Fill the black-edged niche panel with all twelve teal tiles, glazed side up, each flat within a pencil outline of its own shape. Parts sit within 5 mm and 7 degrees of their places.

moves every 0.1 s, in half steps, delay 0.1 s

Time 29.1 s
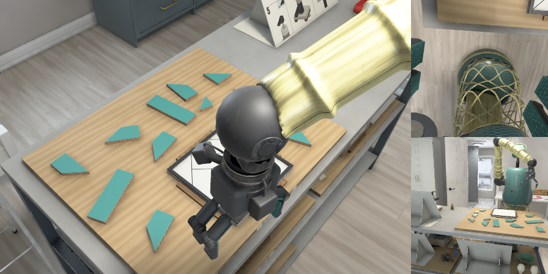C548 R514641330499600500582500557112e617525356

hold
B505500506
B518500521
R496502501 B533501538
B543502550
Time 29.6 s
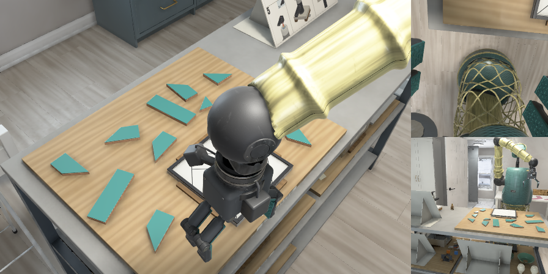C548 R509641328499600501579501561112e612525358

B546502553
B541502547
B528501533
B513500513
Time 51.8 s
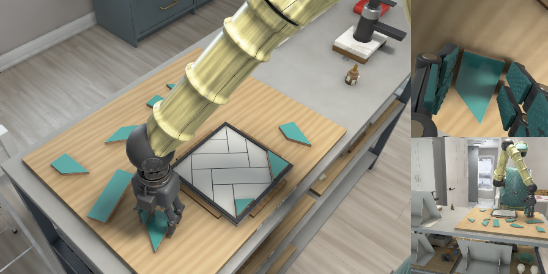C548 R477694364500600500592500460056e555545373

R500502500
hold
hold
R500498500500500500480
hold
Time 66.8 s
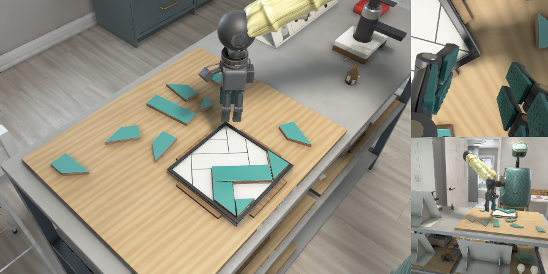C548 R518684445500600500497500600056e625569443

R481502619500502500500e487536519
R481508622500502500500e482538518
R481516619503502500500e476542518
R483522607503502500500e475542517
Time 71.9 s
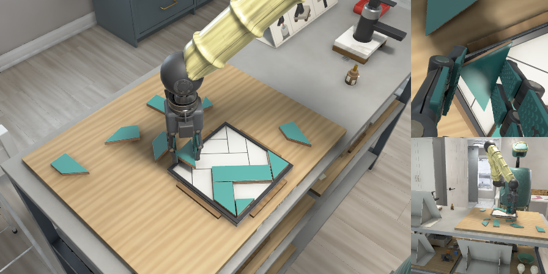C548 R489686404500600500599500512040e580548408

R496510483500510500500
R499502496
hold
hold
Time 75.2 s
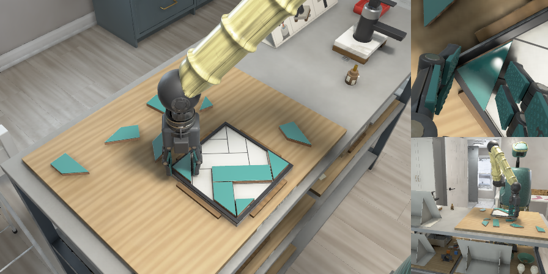C548 R488691400500600500600500505052e573548403

R484472500500496500500
R464470502500488500500e500510513
R429476503500476500500
R397484506500468500500
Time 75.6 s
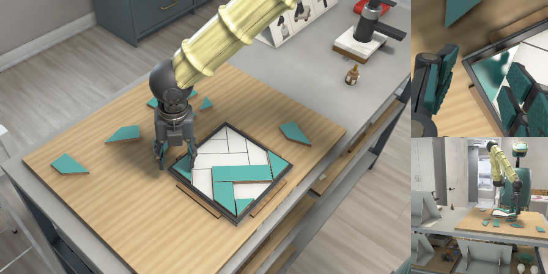C548 R483685400499600500599501511056e574548404

R376492506500460500500
R368498505500456500500e427582513
R363502507500456500500e421590507
R363504507500456503500e415594496
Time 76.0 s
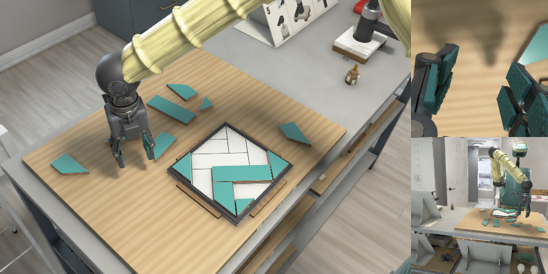C548 R456683401500600500591500541056e561562407

R363510507500456503500e413600485
R366518507501456502500e410608472
R379524506501460502500e416610467
R399526502501468504500
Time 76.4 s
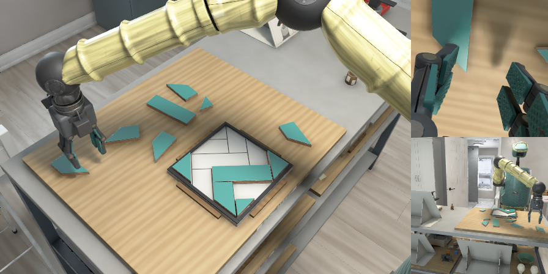C548 R427686403501600499573500568056e542584404

R433522502501478504500
R464514502503488503500
R487508500
R496504498501498502500
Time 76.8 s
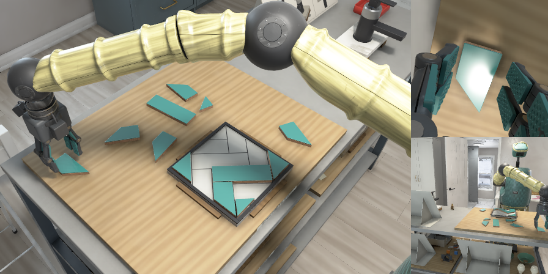C548 R415690404500600500563500577056e531600397

hold
hold
R502510499500502500500
R503520497500504500500
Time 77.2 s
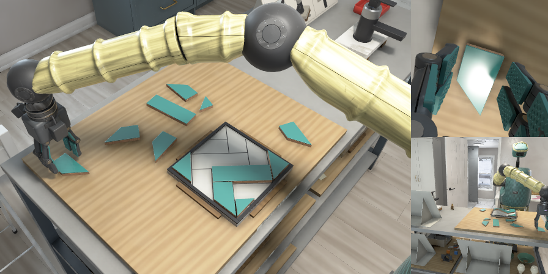C548 R414690403500600500563500578056e531601397

R502520499
R500512500
R502506499
hold
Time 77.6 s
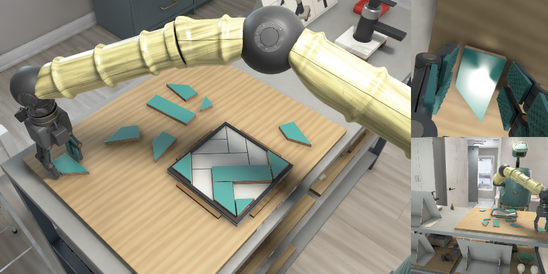C548 R415694403500600500564500577056e530602397

R500500500
hold
R500500500500502500480
hold
hold
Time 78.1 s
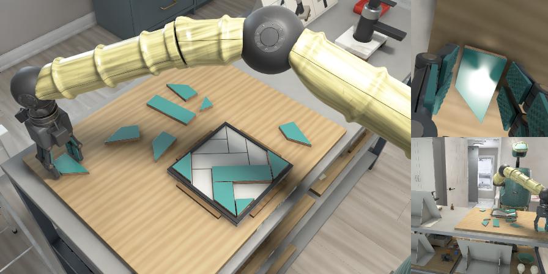C548 R415694403500600500564500576052e530602397

hold
R500498500
R500486500
R503470497
R516454497500504500500
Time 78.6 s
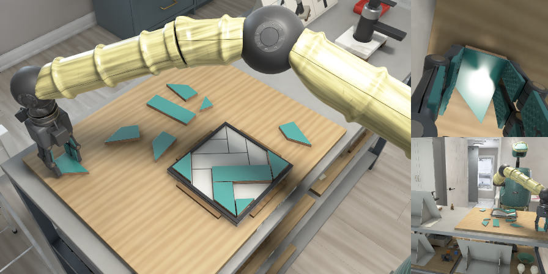C548 R415693403500600500565500576046e530602397

R536448496500510500500
R567458492500518500500e556422534
R599472489500526500500
R620486486497532500500
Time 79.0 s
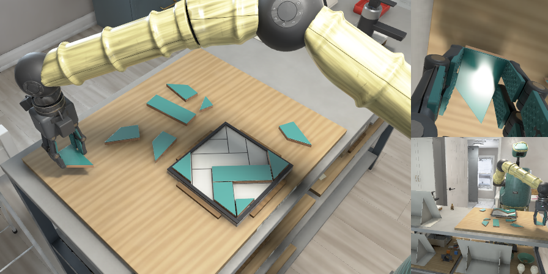C548 R422684402499600501570500571046e538589400

R629494484497536497500
R632498482497536497500e581412518
R632498485499536498500e581418512
R633498486499536498500e579422503
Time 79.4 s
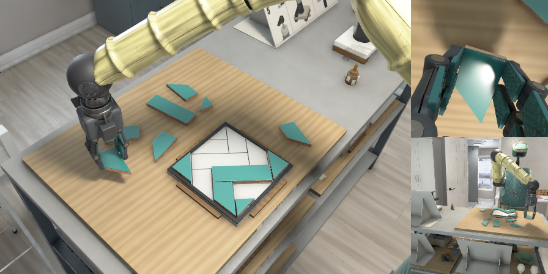C548 R449683399499600500586501551046e556567406

R634500485499536496500e574426494
R633506483499536496500e569430488
R629512484500536497500e562438483
R615516486499532498500
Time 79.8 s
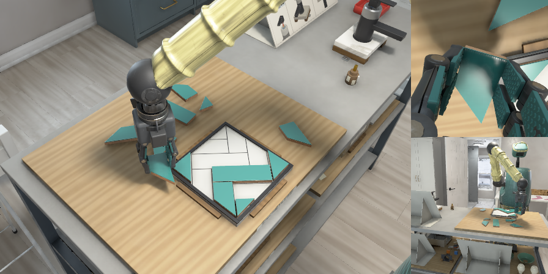C548 R478683396499600500596501527046e572550405

R596518489499528498500
R563514493500518497500
R533510495500510497500
R513506497
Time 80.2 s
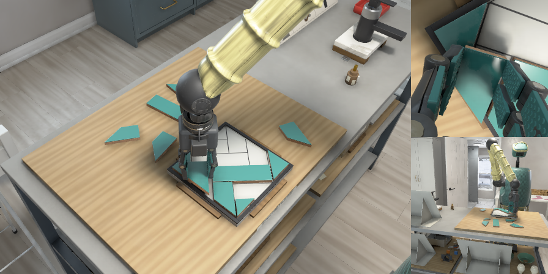C548 R498687394499600500600501507046e581541400

R503502500
hold
hold
R500500500
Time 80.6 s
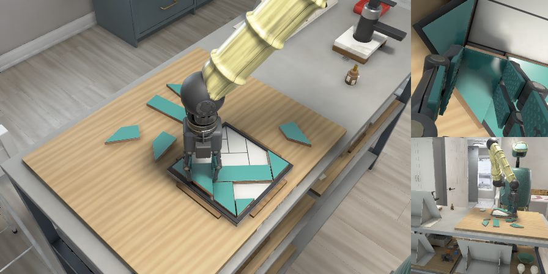C548 R500687394500600500600500505046e581541400

R500502500
R498504501
R498506501
R500506500
R500506500
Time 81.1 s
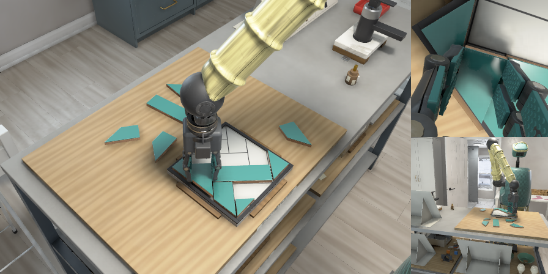C548 R500688394500600500600500505046e580541400

R499506498
R499504498
R500504500
R502502499
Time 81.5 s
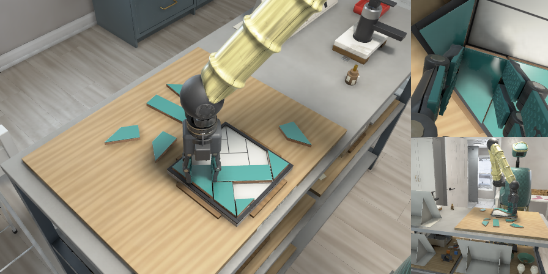C548 R500690394500600500600500505046e579542400

hold
hold
R500500500500500500510
hold
